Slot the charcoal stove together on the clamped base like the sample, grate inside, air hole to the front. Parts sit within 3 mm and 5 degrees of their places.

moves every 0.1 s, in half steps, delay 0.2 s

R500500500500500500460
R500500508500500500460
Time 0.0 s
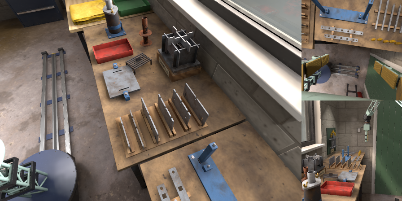C553 R505593209500600500538500407176e424430245

R497500520500500500460
R494500544500500500460
R493500570500500500460
R492500590500498500460
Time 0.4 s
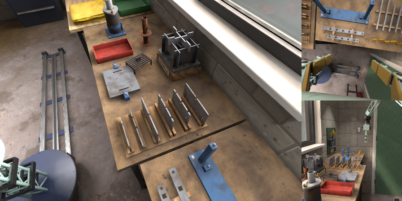C553 R504593212500600500537500407152e424429246

R489500600500496500460
R487498604500496500460
R487498608502496502460
R487502608502496502460
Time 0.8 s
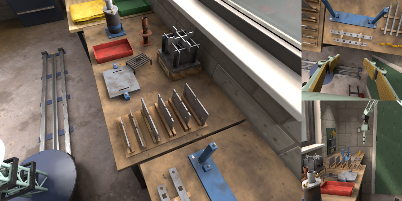C553 R503593229501600499539499408101e424425256

R489502606502496502460
R489498606504494500466
R489500606504494502500
R487500606504496502500
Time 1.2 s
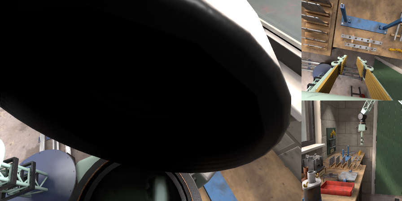C553 R500593255500600498542498409036e423420270

R489500606504496500500
R487500604502494500500
R487502606
R489502608504496502500
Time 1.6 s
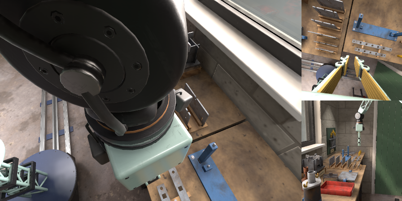C553 R497593278501600499545499411024e422417284

R489500606504494502500
R489500604
R489500606504496500500
R487500606504494500500
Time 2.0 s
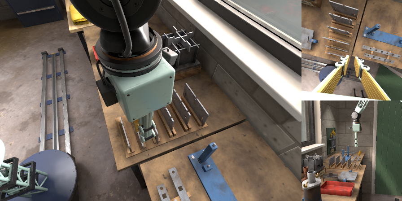C553 R495593302500600498549499413024e421416298

R487500606
R489502606504496500500
R489500606504494500500
R489500606
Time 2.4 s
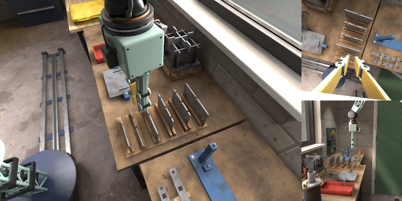C553 R492593325500600499551499414024e420416312

R489500606502496500500
R489502606502494500500
R489502606504494500500
R489502606504496502500
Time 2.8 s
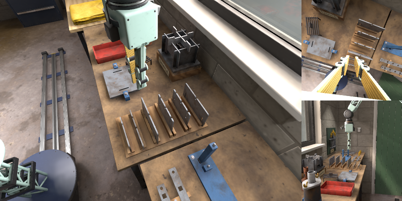C553 R489593348501600498554498416024e418417325

R487500606504496502500
R489504606504496500500
R487510604504494500500
R489520604
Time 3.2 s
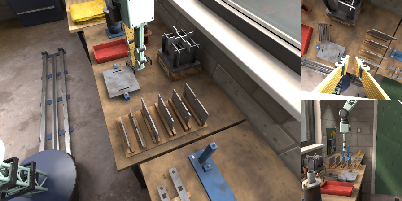C553 R487594371500600498557499418024e416420339

R489530602502496500500
R489538598502494498500
R492548594504494498500
R490554590504496500500
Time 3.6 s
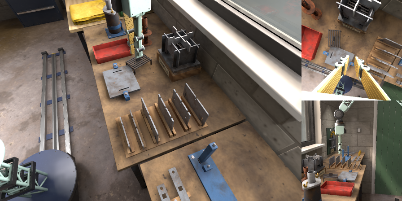C553 R484599394499600498560499420024e416426353

R492560588504496500500
R490564586504496498500
R490564582504496498500
R493562572
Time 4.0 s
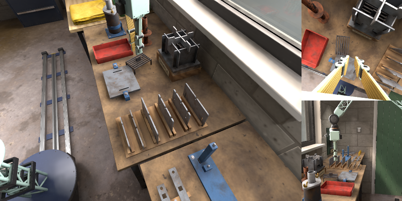C553 R482609411499600498563499422024e418437367

R495558560504498498500
R496546542
R497534526
R501522514
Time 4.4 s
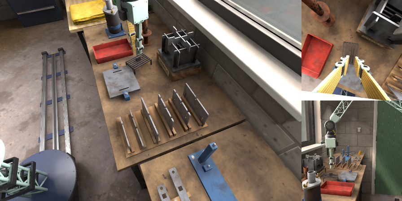C553 R480624429499600498564499424024e419450380

R502512508
hold
R500500500
hold
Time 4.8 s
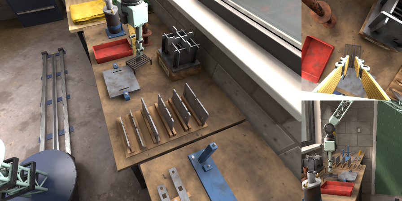C553 R480628432500600499564500424024e420454383

hold
R500502500
R502512500
R502524498
R502534498
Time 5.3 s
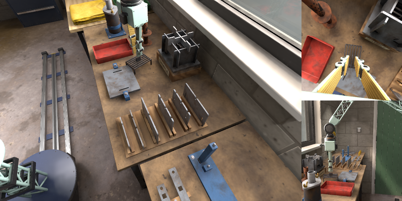C553 R480628432500600500564500424024e420454383

R502536500
R502532500
R500522500
hold
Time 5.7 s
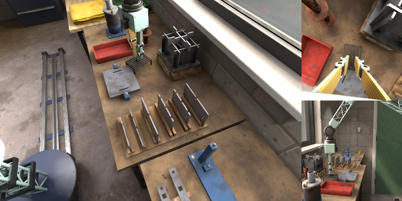C553 R480634432500600500564500424024e423459384

R500502500
hold
R500500500500500500476
hold
hold
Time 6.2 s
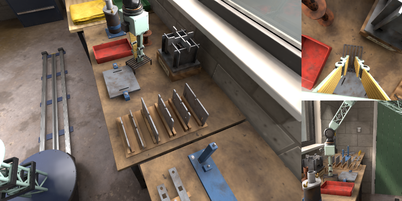C553 R480637432500600500564500424024e423460385

hold
hold
hold
hold
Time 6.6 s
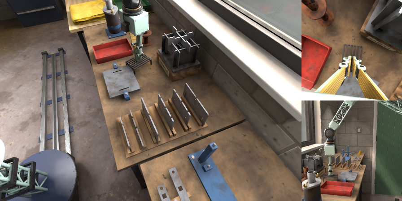C553 R480637432500600500565500424005e423460385

R500490498
R500476498
R498456498
R496444496
R491448488500492500500
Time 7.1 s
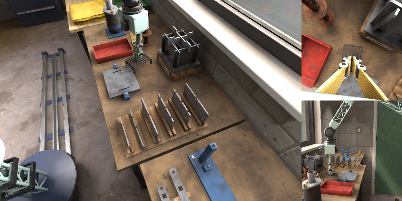C553 R480634431500600500564500424005e423459384

R483460477500484500500
R479476469498474502500
R479484469498468502500
R479492471498464502500
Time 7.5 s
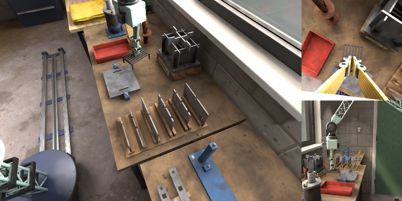C553 R478625429501600501569500428005e419450381

R479494471498464502500
R479496471500464502500
R479498471500464502500
R477498469498464502500
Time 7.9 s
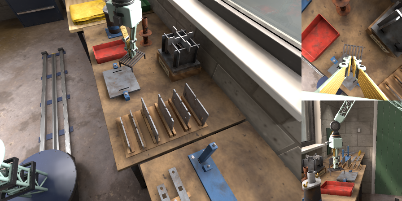C553 R474623422501600500586500448005e417445377

R477498469498464500500
R479498471498464500500
R477496469498464502500
R479496471498464502500
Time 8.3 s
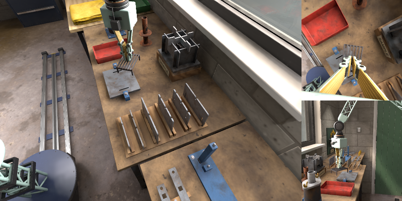C553 R468623414501600501597500478005e416441374

R479498469500464502500
R477500469500464502500
R479500471498464502500
R479502471498466502500
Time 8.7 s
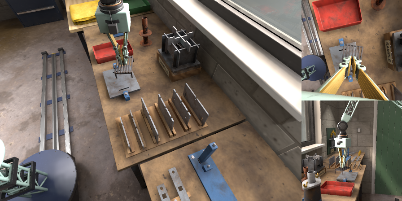C553 R464623408500600501600500506005e415438372

R479506471498466500500
R479516473500474500500
R483522479500484502500
R491522486498492502500
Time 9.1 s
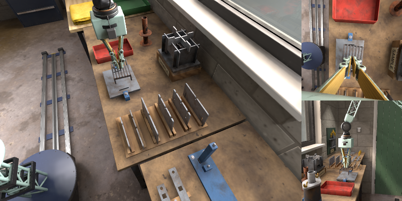C553 R459625402500600500595499532005e415436369

R496512494
R500502500
hold
R500498500
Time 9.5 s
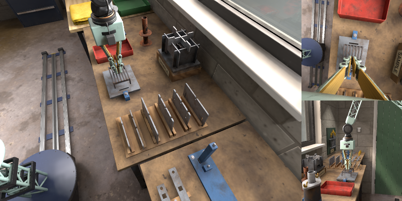C553 R457629399500600500593500536005e417438370

hold
R500500500
R500506500
R498514500
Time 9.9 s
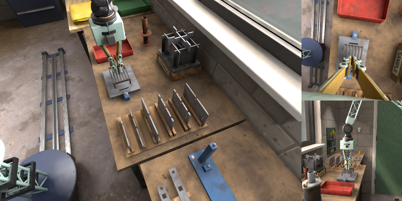C553 R457629399500600500593500536005e417438370

R498514500502498498500
R500510500
R500504500500500500500
hold
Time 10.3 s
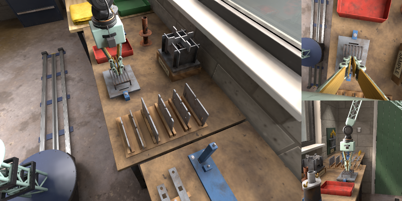C553 R457632399500600501593499537005e418439370

hold
hold
R500502500500500500518
R500498500
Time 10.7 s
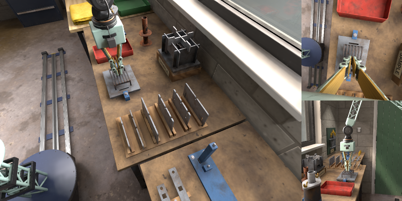C553 R457632399500600500593500537005e418440371

R500488500
R500474500
R500450500
R500434500
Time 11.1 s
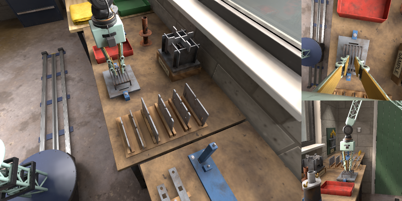C553 R457630399500600500593500537024e418439370

R502432494
R511446488
R527462471
R544474452
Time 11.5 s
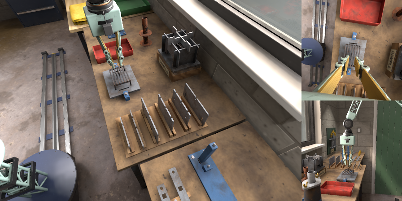C553 R458617398501600500593499537024e412430366

R559490437
R567498427
R572502421
R572504421
